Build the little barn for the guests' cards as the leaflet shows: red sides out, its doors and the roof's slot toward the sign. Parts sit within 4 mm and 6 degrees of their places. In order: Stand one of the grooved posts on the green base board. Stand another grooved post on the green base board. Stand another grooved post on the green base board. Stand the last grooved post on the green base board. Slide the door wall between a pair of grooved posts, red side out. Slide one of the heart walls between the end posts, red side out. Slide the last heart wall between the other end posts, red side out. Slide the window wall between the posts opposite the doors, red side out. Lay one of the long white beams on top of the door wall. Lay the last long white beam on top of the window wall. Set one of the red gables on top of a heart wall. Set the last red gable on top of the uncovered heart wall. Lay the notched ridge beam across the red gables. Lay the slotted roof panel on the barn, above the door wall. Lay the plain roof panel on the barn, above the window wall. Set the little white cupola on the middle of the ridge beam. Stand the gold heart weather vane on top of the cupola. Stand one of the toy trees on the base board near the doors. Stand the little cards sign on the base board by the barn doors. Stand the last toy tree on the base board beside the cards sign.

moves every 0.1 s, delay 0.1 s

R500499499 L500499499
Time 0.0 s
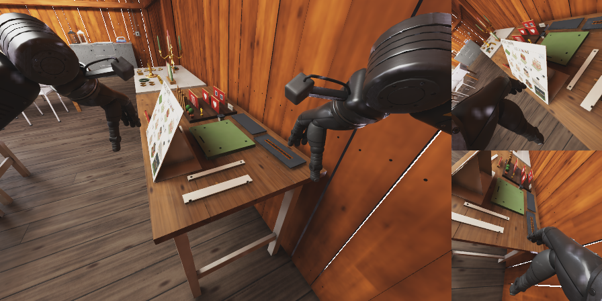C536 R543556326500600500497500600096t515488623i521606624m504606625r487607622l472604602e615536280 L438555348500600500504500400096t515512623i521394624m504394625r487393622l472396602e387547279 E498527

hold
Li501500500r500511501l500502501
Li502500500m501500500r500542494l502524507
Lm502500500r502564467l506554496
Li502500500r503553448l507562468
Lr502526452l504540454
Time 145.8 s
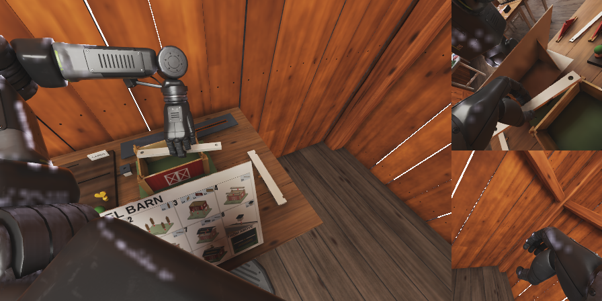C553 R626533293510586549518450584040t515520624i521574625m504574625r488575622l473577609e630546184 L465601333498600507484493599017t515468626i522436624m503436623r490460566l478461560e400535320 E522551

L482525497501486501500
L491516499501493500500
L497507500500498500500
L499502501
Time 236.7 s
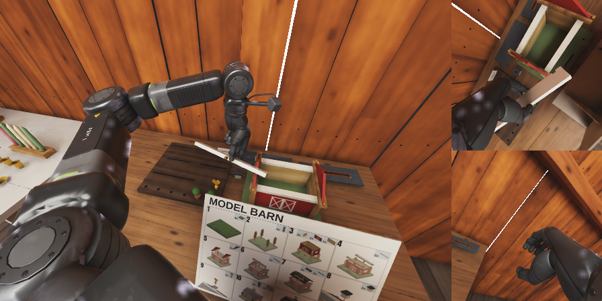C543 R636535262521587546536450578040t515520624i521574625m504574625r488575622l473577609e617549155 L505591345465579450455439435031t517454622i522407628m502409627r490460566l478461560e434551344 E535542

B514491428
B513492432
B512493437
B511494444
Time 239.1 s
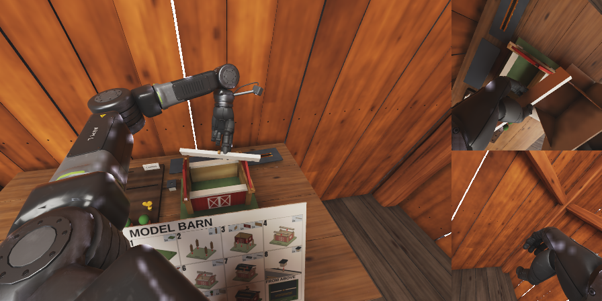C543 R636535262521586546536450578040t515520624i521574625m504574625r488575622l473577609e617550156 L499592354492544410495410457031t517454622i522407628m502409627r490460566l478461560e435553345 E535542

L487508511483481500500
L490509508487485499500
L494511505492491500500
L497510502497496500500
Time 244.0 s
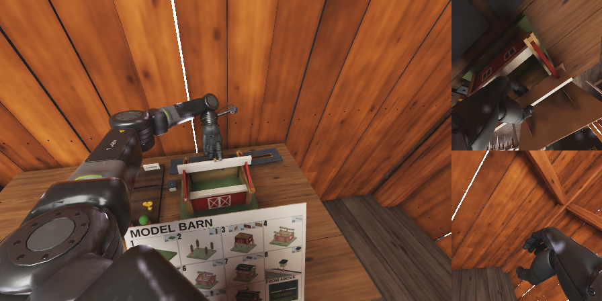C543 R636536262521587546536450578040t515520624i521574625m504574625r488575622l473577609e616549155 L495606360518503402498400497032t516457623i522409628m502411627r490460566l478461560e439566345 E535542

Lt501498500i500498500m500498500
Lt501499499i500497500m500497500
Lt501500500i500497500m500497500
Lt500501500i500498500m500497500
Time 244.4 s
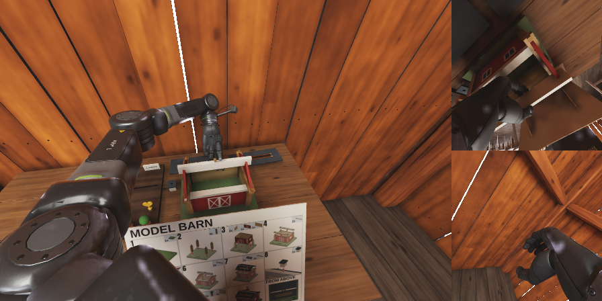C543 R636536262521586546536450578040t515520624i521574625m504574625r488575622l473577609e616549155 L495606360517503402498400497035t516457623i522406628m502408627r490460566l478461560e439566345 E535542

Lt500502500i500498499m500497500
Lt500515501i501494499m501491500
Lt499529501i501492498m503489499
Lt499539501i501492498m503490499
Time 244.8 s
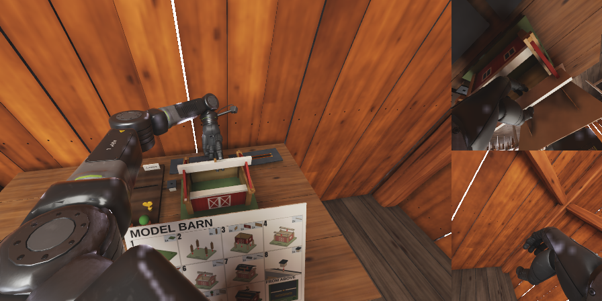C543 R636536262521586546536450578040t515520624i521574625m504574625r488575622l473577609e616549155 L495606360517503402498400497047t516465624i522402627m502401627r490460566l478461560e439566345 E535542

Lt499538500i501494498m503495498
Lt500529499m502498499
Lt500517498
hold
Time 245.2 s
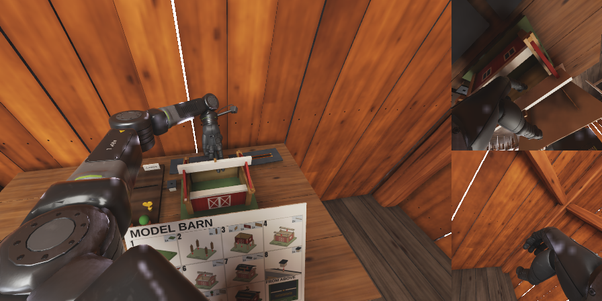C543 R636536262521586546536450578040t515520624i521574625m504574625r488575622l473577609e616549155 L495606360517503402498400497096t515510624i523398626m506394625r490460566l478461560e439566345 E535542

hold
hold
hold
L499499502
L498499505
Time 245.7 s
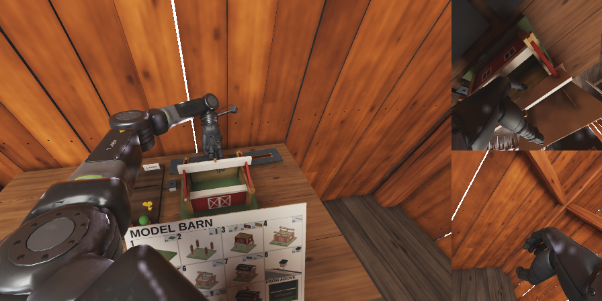C543 R636536262521586546536450578040t515520624i521574625m504574625r488575622l473577609e616549155 L495606360518503402498400497096t515512623i523398626m506394625r490460566l478461560e439566345 E535542

L498497511e511494504
L497494515e517486506
L497483516e518474507
L498467512e515461506
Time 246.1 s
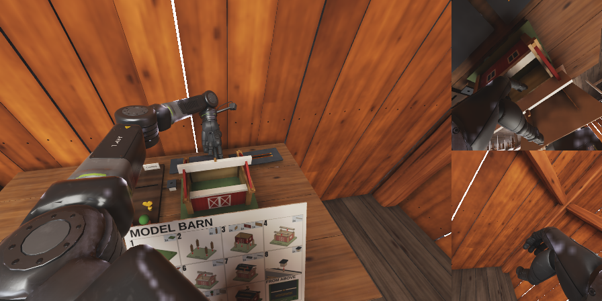C543 R636535262521586546536450578040t515520624i521574625m504574625r488575622l473577609e617549155 L494604364517502402498400497096t515512623i523398626m506394625r490460566l478461560e443564346 E535542

L499456509501500500500e512453503
Re500500501 L502450506503500500500e510452500
L507462508508500502500e510463498
L515481513515500503500e511480500
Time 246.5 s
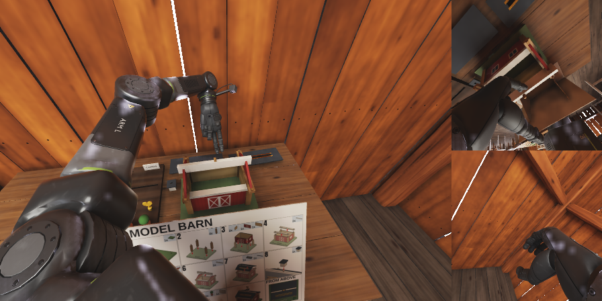C543 R636535262521587546537450578040t515520624i521574625m504574625r488575622l473577609e617549156 L495587368518505402498400494096t515512623i523398626m506394625r490460566l478461560e448546347 E535542

L522502521521499504500e514492501
L528517526526499505500e515496500
L532526528529499506500e517494499
L533530528531499506500
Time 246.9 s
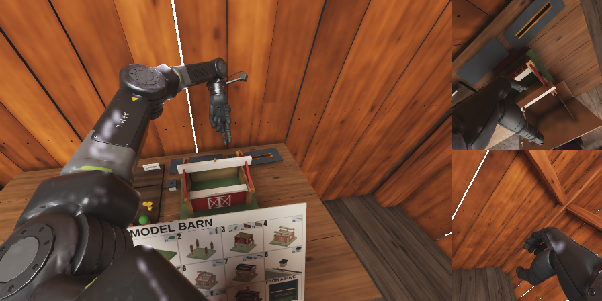C543 R636535262521587546536450578040t515520624i521574625m504574625r488575622l473577609e617549155 L506592378517540410505408460096t515512623i523398626m506394625r490460566l478461560e455540347 E535542

L533532527531499506500
L531536525530499506500e513501500
L531541524529498506500e514507500
L530545524529498505500e517510501
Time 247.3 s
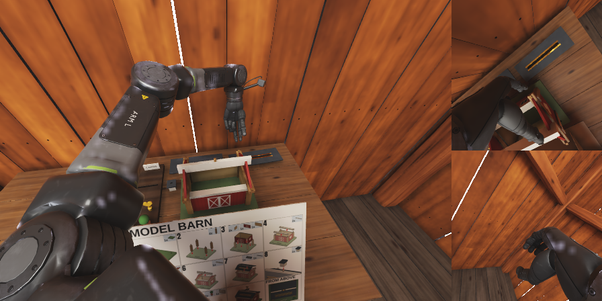C543 R636535262521586546536450578040t515520624i521574625m504574625r488575622l473577609e616549156 L517605389513570430512429431096t515512623i523398626m506394625r490460566l478461560e460539347 E535542

L529547524528499505500e520516501
L529547523528499505500e526520500
L530549522528499506500e531526497
L530548522528499506500e535531494
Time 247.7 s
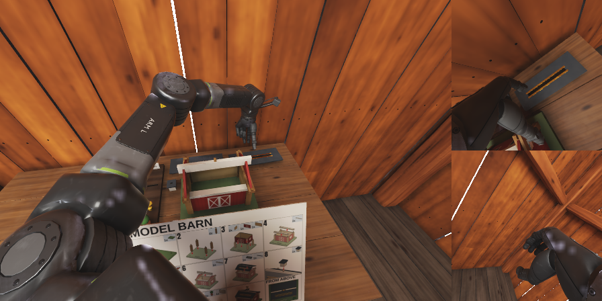C543 R636535262521587546537450578040t515520624i521574625m504574625r488575622l473577609e616549156 L530626401507594466518465408096t515512623i523398626m506394625r490460566l478461560e472547347 E535542

L528547520526499505500e537536491
L524546517523499504500e536544489
L518538512517499503500
L509527507510499502500
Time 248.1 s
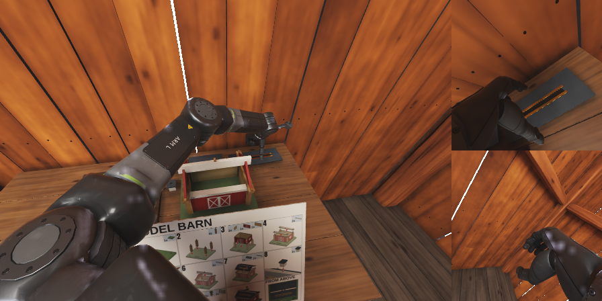C543 R636536262521587546537450578040t515520624i521574625m504574625r488575622l473577609e616549155 L539642408501600493520493402096t515512623i523398626m506394625r490460566l478461560e483559344 E535542

L503515503505500501500
hold
hold
L498500500
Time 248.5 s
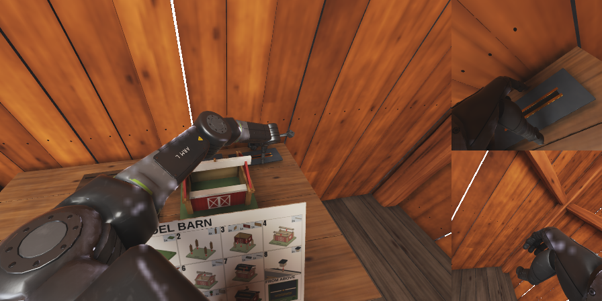C543 R636535262521586546537450578040t515520624i521574625m504574625r488575622l473577609e616549156 L541648410500600499520500402096t515512623i523398626m506394625r490460566l478461560e489566341 E535542

hold
hold
Le503496499
Le506492499
Le507491498
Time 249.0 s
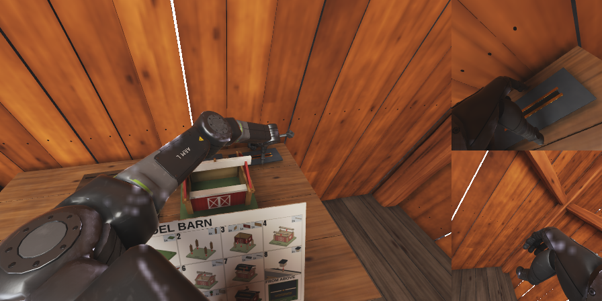C543 R636535262521587546537450578040t515520624i521574625m504574625r488575622l473577609e616549155 L540648410499600499520500402096t515512623i523398626m506394625r490460566l478461560e490565341 E535542

Le508492498
L498499500
hold
hold
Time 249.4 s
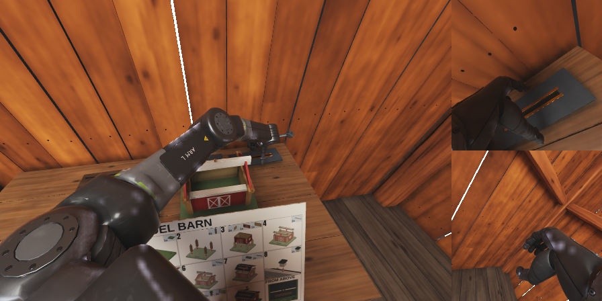C543 R636536262521587546537450578040t515520624i521574625m504574625r488575622l473577609e616549155 L540648410500600499520500402096t515512623i523398626m506394625r490460566l478461560e491563340 E535542

hold
L499501501
L499504501501499499500
L499509501
L498511501
